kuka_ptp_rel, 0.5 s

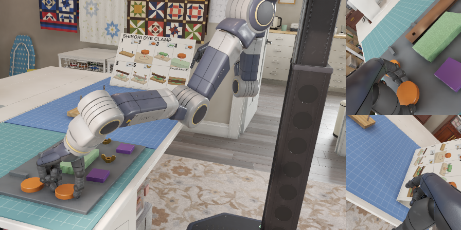R joints 67 7 -7 133 36 -114 -37, 291 -365 164, 0 0 -100, 100 0 0, 72, tips 15 -12 123, 15 105 124, 6 43 75, -9 40 66, -21 39 60. L joints 47 39 24 60 21 -88 -78, 416 575 27, 0 0 -100, -98 18 0, 42, tips 15 -15 124, 24 -72 125, 6 -72 125, -10 -40 63, -21 -39 57. Torso joints 564. Base. Camera 31 1125 435, 24 -91 -32, -96 -28 6

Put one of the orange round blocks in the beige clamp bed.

R: GRIP(71.8)
L: PTP_REL {A1 -5.58, A2 -1.34, A3 -0.82, A4 12.96, A5 -0.15, A6 -7.21, A7 9.56}
L: GRIP(27.0)
L: SET_thumb({thumb_x 0.1, thumb_y -1.2, thumb_z -0.5})
L: SET_index({index_x -0.2, index_y 2.2, index_z 0.0})
L: SET_middle({middle_x 0.0, middle_y 1.2, middle_z 0.3})
L: SET_ring({ring_x 0.2, ring_y -0.8, ring_z -4.4})
L: SET_little({little_x -0.8, little_y -0.4, little_z -3.0})
